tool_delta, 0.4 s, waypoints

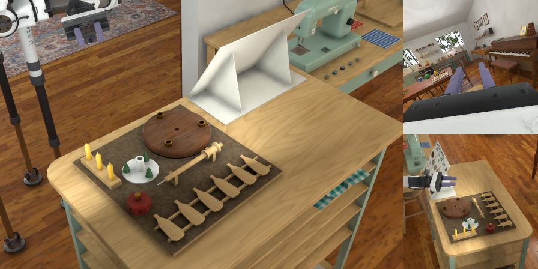R -255 548 1010, 31 -9 -95, -94 13 -32, 35. Base. Camera 947, 1 64 77, 100 -2 0

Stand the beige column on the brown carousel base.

R485572549461515530500
